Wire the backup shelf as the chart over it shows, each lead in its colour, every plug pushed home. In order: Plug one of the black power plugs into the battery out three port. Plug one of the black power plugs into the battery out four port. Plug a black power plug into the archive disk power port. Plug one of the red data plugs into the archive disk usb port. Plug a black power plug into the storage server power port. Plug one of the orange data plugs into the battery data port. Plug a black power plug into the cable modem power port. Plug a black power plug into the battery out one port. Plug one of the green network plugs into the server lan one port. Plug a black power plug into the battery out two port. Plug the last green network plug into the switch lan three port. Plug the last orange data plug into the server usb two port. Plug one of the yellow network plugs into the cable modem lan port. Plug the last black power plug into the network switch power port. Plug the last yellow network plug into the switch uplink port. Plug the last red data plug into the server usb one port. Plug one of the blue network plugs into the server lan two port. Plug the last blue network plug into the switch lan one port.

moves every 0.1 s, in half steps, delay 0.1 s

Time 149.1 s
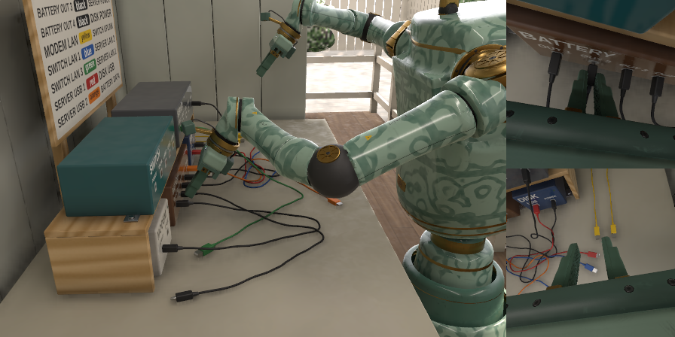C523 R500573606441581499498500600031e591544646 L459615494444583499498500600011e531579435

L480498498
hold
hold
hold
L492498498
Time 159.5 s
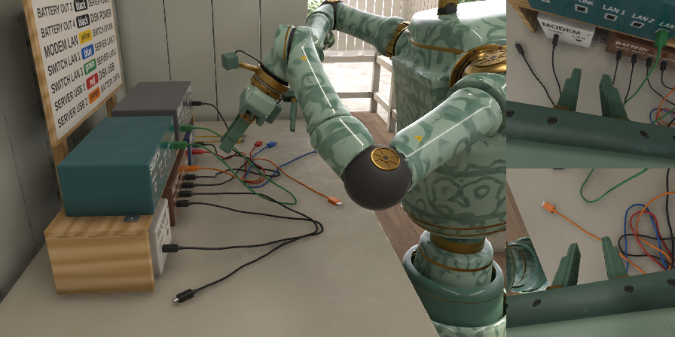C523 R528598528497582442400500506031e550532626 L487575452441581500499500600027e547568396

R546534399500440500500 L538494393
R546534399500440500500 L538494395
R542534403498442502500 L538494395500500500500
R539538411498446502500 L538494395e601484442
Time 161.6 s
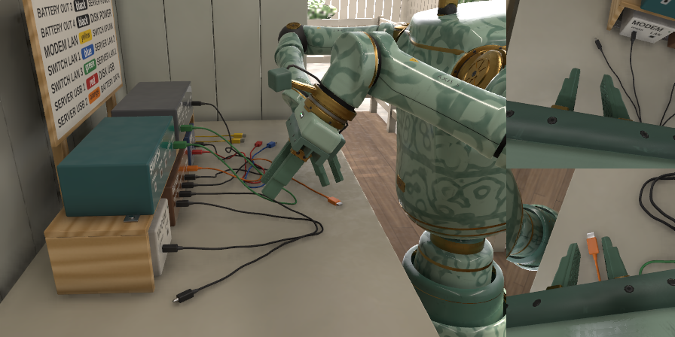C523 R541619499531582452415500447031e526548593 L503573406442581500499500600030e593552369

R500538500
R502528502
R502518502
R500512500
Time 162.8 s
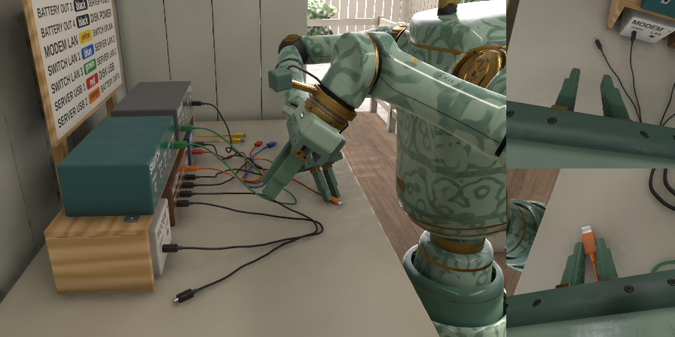C523 R541626499531582451415500447016e526554593 L503573406442581500499500600030e593552369

hold
R502476500
R498448502500502500500
R486424514502514500500e508438524
R472414528502528500500e519426544
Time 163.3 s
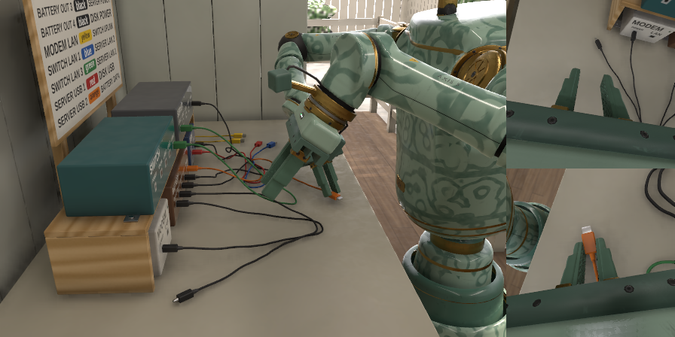C523 R540619499530582451414500448016e527546595 L503573406442581500499500600030e593552369

R455416541500542500500e533428563
R443426551500552500500e543432571
R437430555500558498500
R435430557500560498500
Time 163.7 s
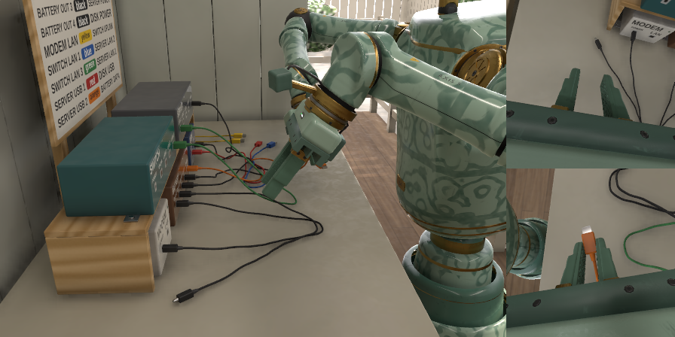C523 R530602508512582444402499479016e535532609 L503573406442581500499499600030e593551369

R435430557500560500500
R435432559502560500500
R433430559502560500500
R433430559502560500500e550446525
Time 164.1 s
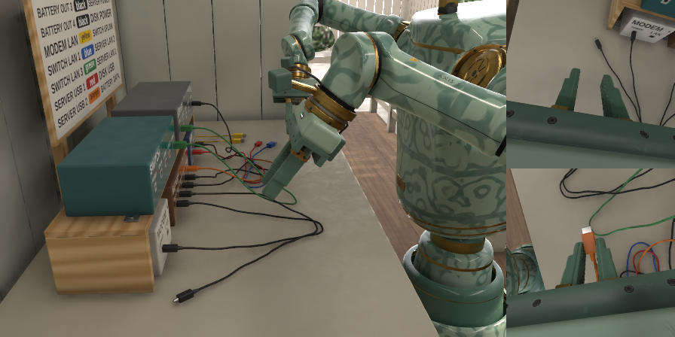C523 R516587521487582444403500523016e546521619 L503573406442581500499499600030e593551369

R433432561502560500500e548446517
R433436565502562500500
R431444567502564500500
R431452567502564500500e520476502
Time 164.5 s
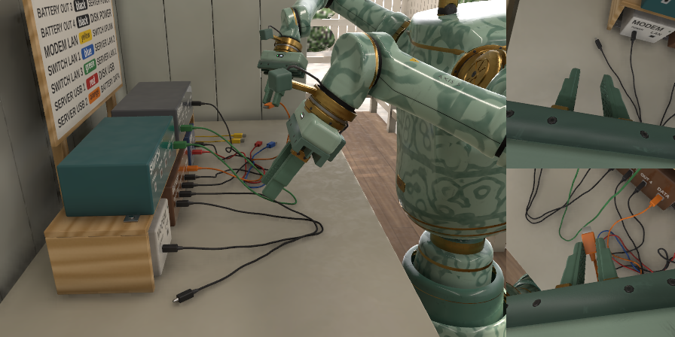C523 R500571536462582457426500568016e556512622 L503573406442581500499500600030e593551369

R431468567502564500500e506486496
R431486567502564500500e494498494
R433516565502564500500
R435542563502562500500e470514484
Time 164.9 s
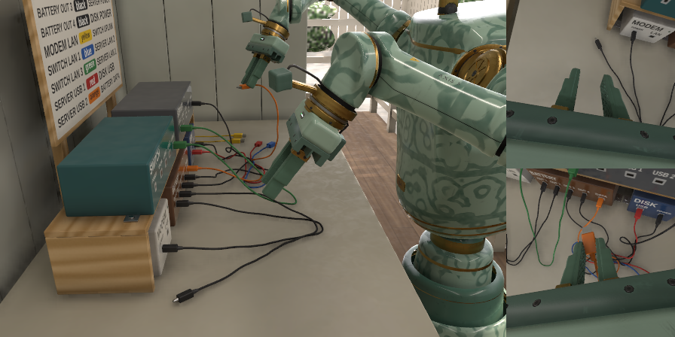C523 R488567548448582476459501591016e555510621 L503573406442581500499500600030e593552369

R435554555502554502500e462524483
R437560543500542502500
R440554527500528500500
R444546515502516500500
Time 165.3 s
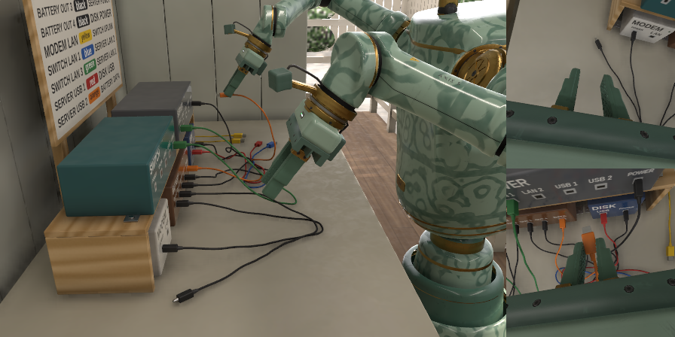C523 R473580560443582497495501600016e547515617 L503573406442581500499500600030e593551369

R450536505
R458530499
R476518498
hold
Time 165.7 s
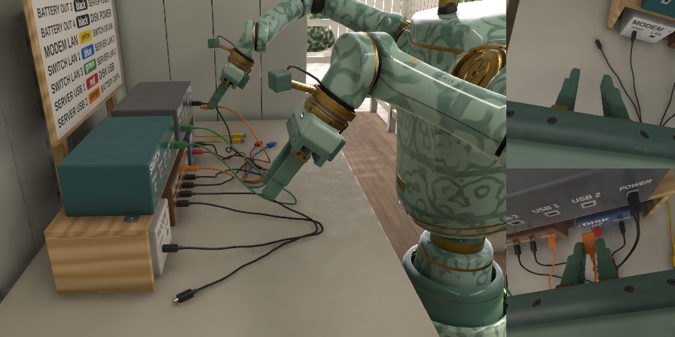C523 R465586560443582500499500600016e542519613 L503573406442581500499500600030e593551369

R500500500500500500500
hold
hold
hold
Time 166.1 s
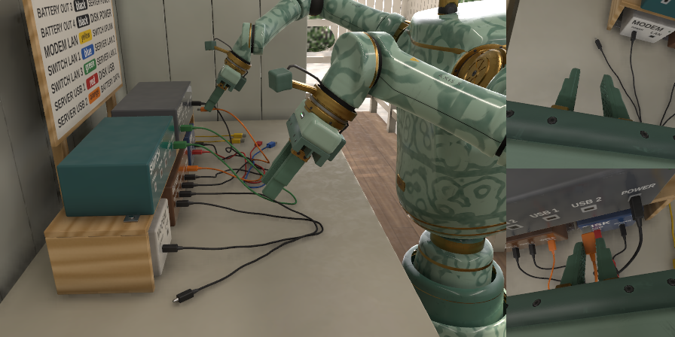C523 R465586560443582500499500600016e542519613 L503573406442581500499500600030e593551369

hold
R490498506
R478498512
R474498510
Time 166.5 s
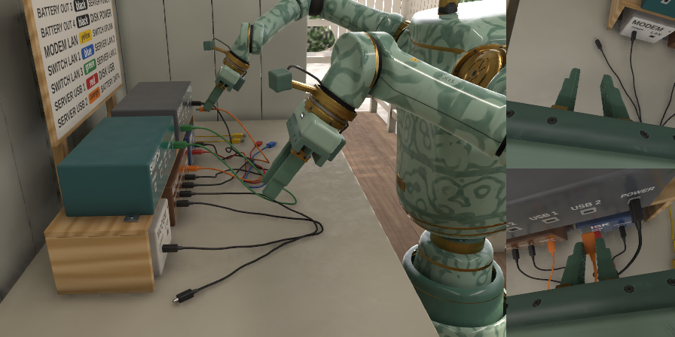C523 R462586562443582499499500600016e541520612 L503573406442581500499500600030e593551369

R478500506
R480498502
R484498500
R490498500
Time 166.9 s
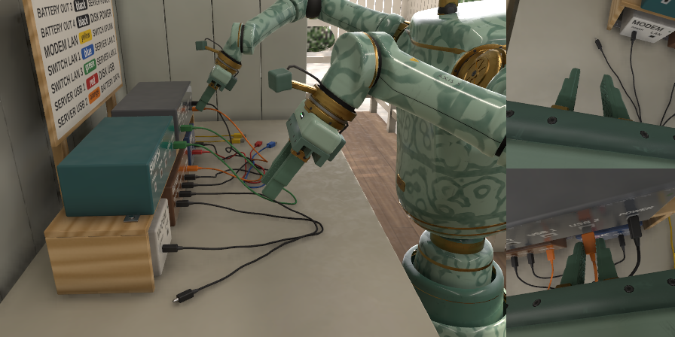C523 R458586562444583500499499600016e540521611 L503573406442581500499500600030e593551369

hold
hold
R486498500
R476498500
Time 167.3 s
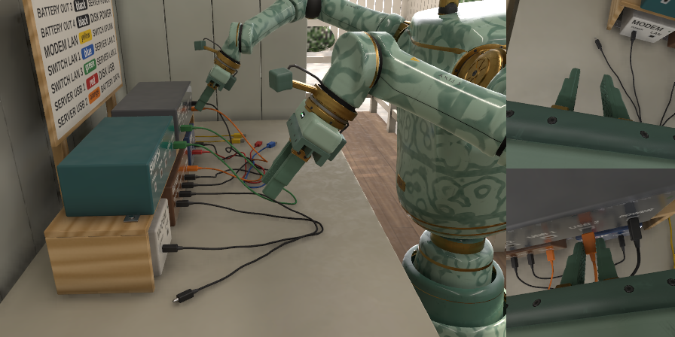C523 R458586562444583499498500600016e539521610 L503573406442581500499500600030e593551369

R476498500
R476500500
hold
hold
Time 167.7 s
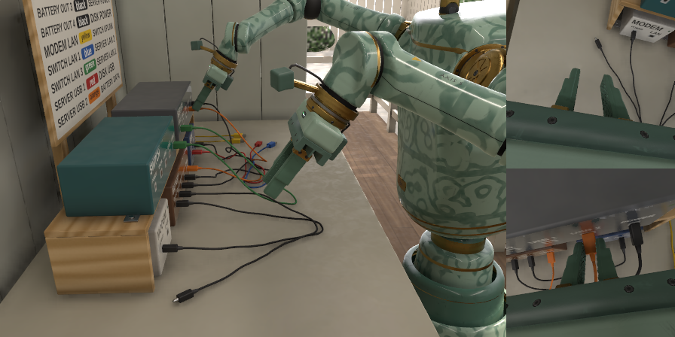C523 R456586562445583500499499600016e538522609 L503573406442581500499500600030e593551369

hold
R492498500
R500498500500500506512
R502498500
R508498500
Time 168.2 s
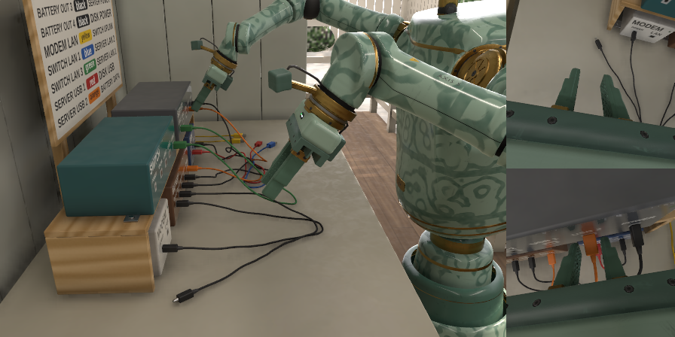C523 R456586562443582500499499600028e539521610 L502573406442581500499500600030e593551369

R522480500
R540464501e528470518
R566452501500498502500
R584452501500494502500
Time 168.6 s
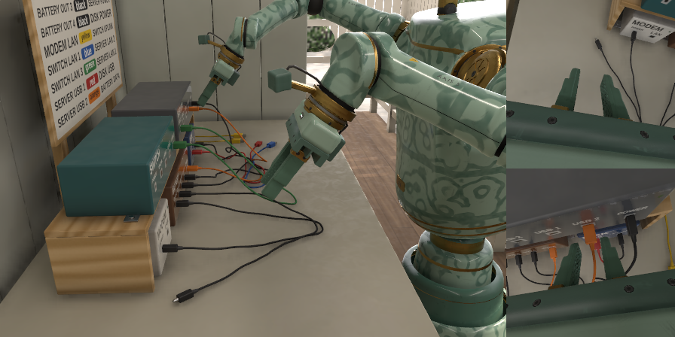C523 R464579562442582499498500600028e544517614 L503573406442581500499500600030e593551369

R578466507500476500500
R560488515500456498500
R534508523500444494500
R514520524502438492500
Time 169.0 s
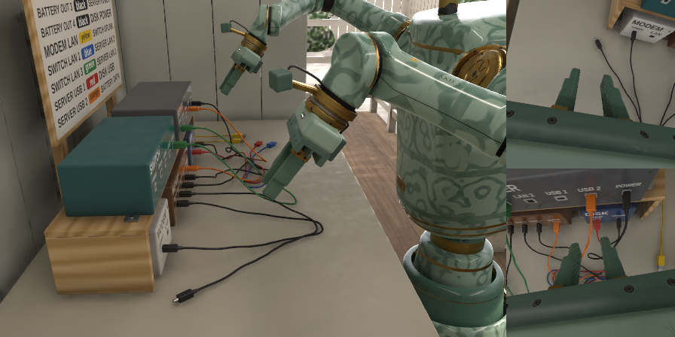C523 R477576565445582484472500596028e555520626 L503573406442581500499500600030e593551369

R504526524504436492500
R504526524504434494500
R504526526504434496500
R504526528506436496500
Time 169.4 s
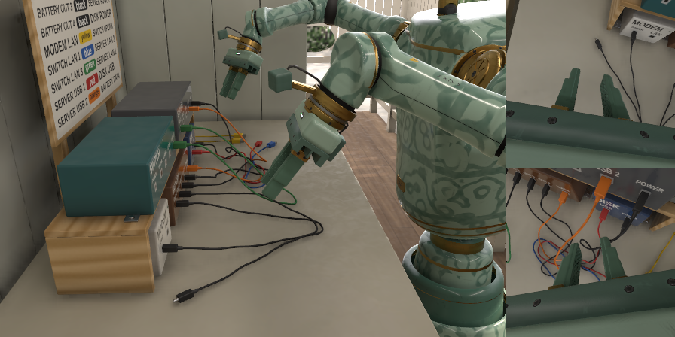C523 R478582570465586462427500568028e557530631 L503573406442581500499500600030e593551369

R506528530508436496500
R506528530508436496500e480518490
R506526530508436498500e476514486
R506526530508436498500e470512480
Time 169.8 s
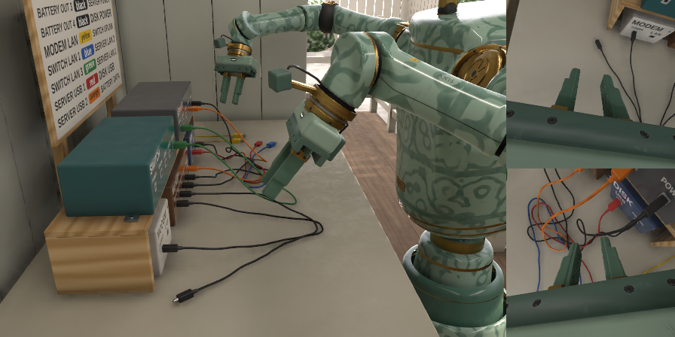C523 R479588577487588455404500528028e554534630 L503573406442581500499500600030e593551369

R505528532508436498500
R505526532508434500500
R507528532508436500500
R505528534508436502503
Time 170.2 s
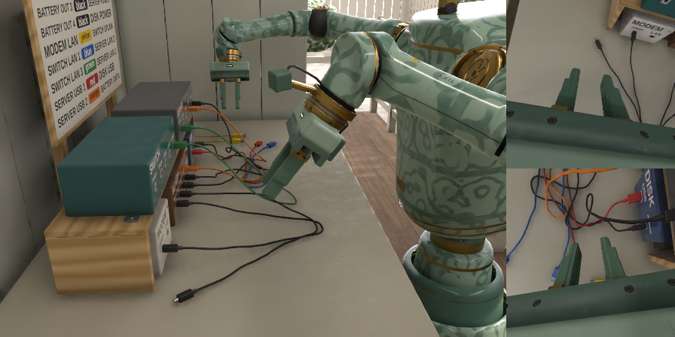C523 R480594584509591458402500481029e547538624 L503573406442581500499500600030e593551369

R503528536508436502500
R503526536508436504500
R503526536508438504500
R501526536508438506500e476510474
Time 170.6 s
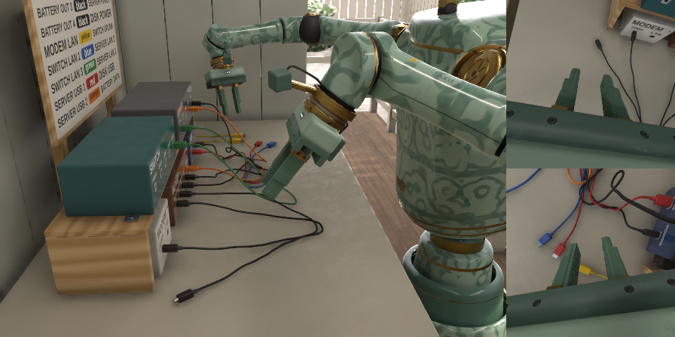C523 R481600591523593470421500438031e540542618 L503573406442581500499500600030e593551369

R501526538508436506500e480508476
R499526538508436506500
R499526538506436506500
R497526536504436508500
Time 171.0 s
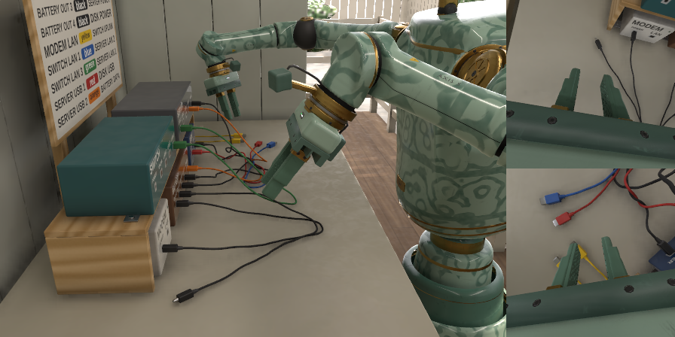C523 R481604598529594485453500412031e537545614 L503573406442581500499500600030e593551369

R497528536504438508500
R497530534502444508500
R500538522502462506500
R500542510502480504500
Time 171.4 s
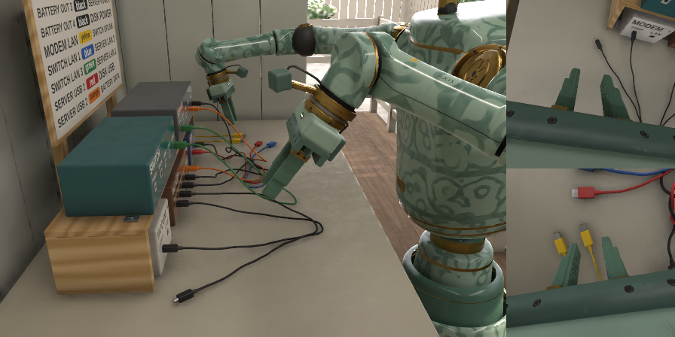C523 R481611605528596497490500401031e536550614 L503573406442581500499500600030e593551369

R500528504
hold
hold
hold
R504518502500504502500
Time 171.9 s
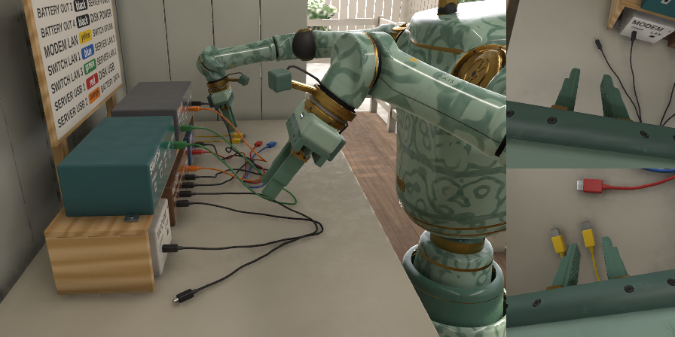C523 R480615605528596499493501400031e537552613 L503573406442581500499500600030e593551369

R506536506498508502500e506510508
R506540506498506502500
R502534504500504502500
R500524500500502502500
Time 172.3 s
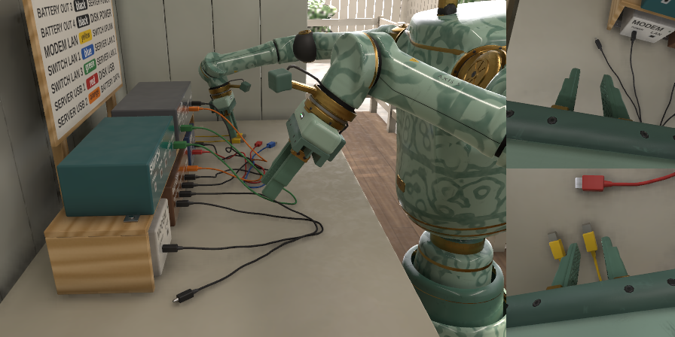C523 R481622606527596497489500401031e537555614 L503573406442581500499500600030e593552369

R502516500
R500510500
R500510500
hold
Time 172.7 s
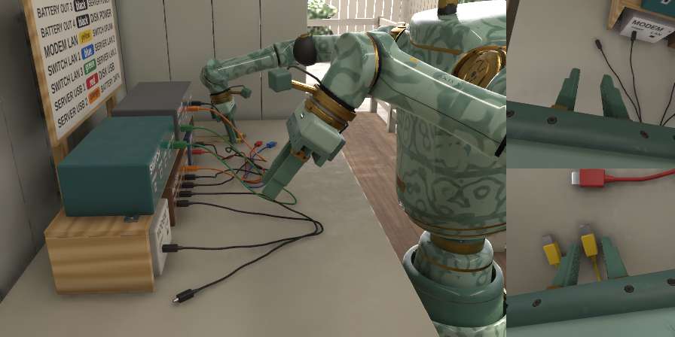C523 R481626606526597497489500401031e537556614 L503573406442581500499500600030e593552369

hold
R502500500500500500469
hold
hold
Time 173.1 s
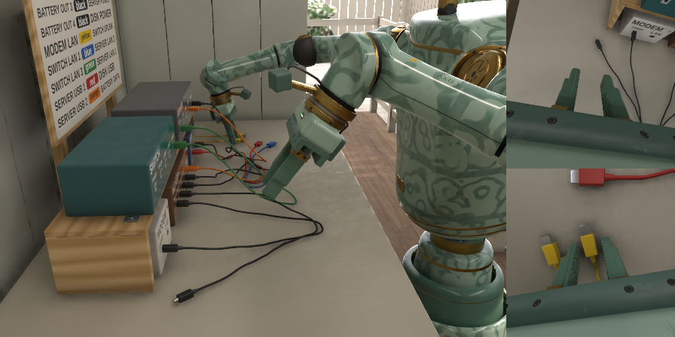C523 R481626606526597497489500401016e537556614 L503573406442581500499500600030e593552369

hold
hold
hold
R502474500
R504446496500502500500
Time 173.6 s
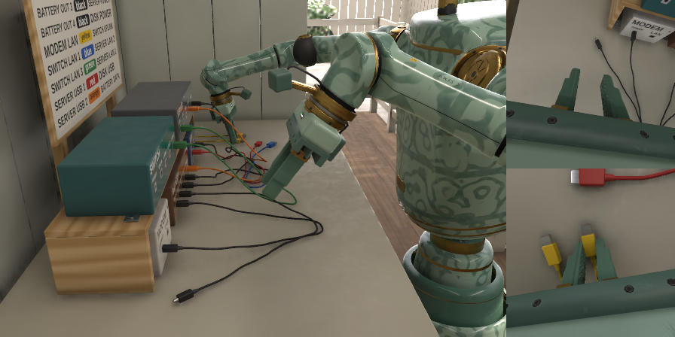C523 R481624606526596497489500401015e538555614 L503573406442581500499500600030e593552369

R516432480500508500500
R531436456500516500500
R543460439500526500500
R551484427498530498500
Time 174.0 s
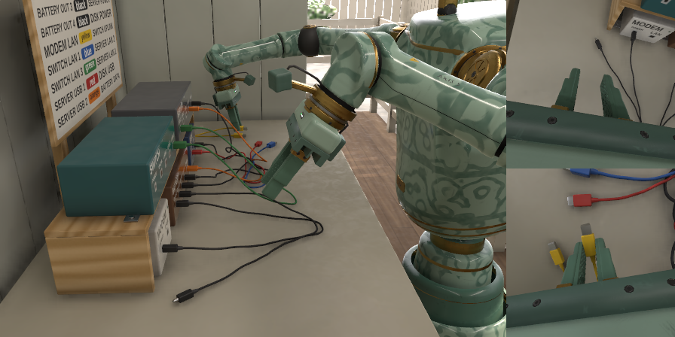C523 R488612596524597494475501403015e542549621 L503573406442581500499500600030e593552369

R555496421498532498500e520484520
R555498419498532498500
R555498417498532498500
R555500419498534498500
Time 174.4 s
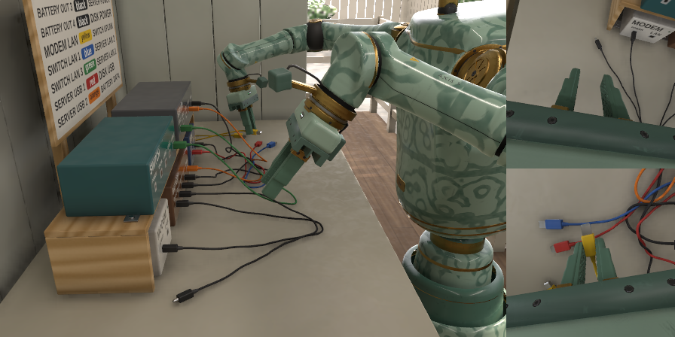C523 R498612581523597489456500410015e546546624 L503573406442581500499500600030e593551369

R555498419498534500500
R555498419498532500500
R555498419498532498500
R553498419498532498500e490490490
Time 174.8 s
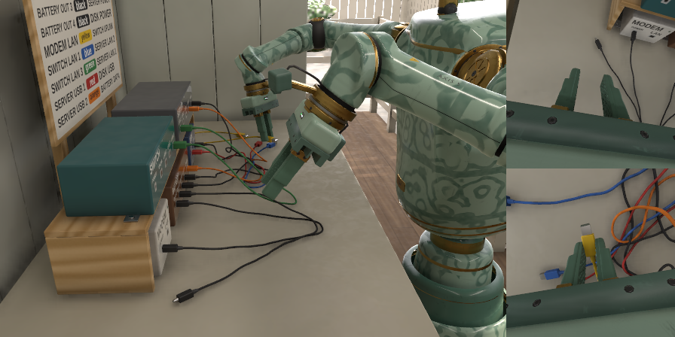C523 R510612562519597483434500425015e547545625 L503573406442581500499500600030e593551369

R553498419498532498500e490488492
R553498419498532500500e486490488
R555500421498532500500e480492480
R553498421498532500500
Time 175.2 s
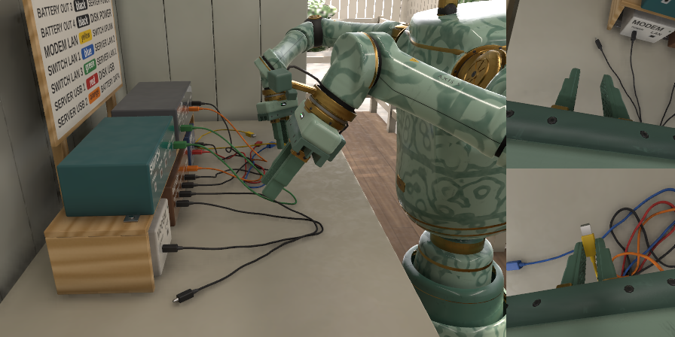C523 R519612548515597480420500440015e543543622 L503573406442581500499500600030e593552369

R553498421498532498500
R553498421498532498500
R551504427498530498500
R545512435498526500500
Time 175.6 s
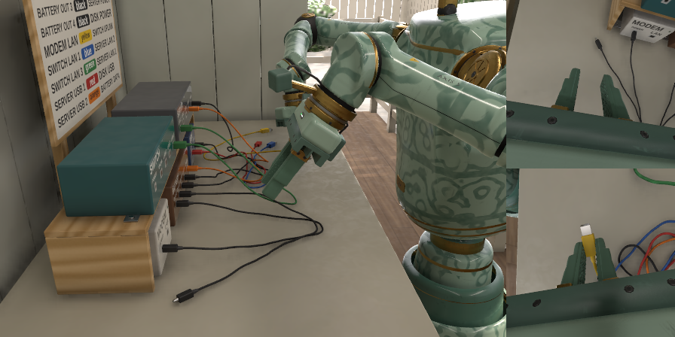C523 R530612531510597477408500460015e536541613 L503573406442581500499500600030e593552369

R529530458498518500500
R512548482
R504554496
R502546500
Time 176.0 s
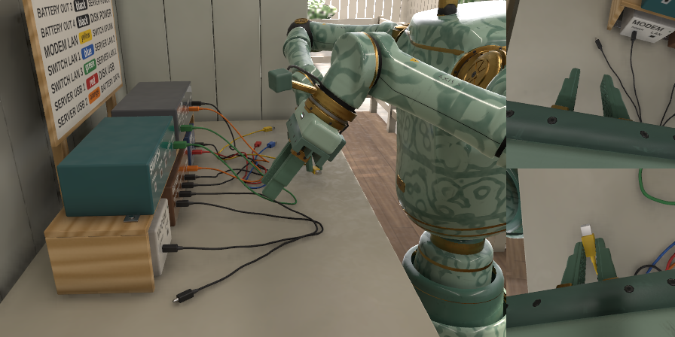C523 R534621526508597475405500468015e533546608 L503573406442581500499500600030e593552369

R500530500
R500514500500500500513
hold
hold
